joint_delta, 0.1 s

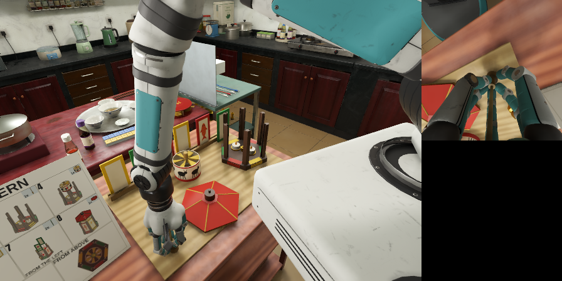R joints -49 57 108 1 18 18, 351 338 54, -4 -4 -100, 86 50 -5, 12, tips 0 -14 147, 27 -9 147, 8 11 147, -8 11 147, -13 -4 147. Torso joints 863. Base. Camera -47 360 642, 77 -29 -56, -38 -93 -3

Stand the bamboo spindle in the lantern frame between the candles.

R500500500500500500499t500500500i495502500m500500500r500500500l501500499 B500500500
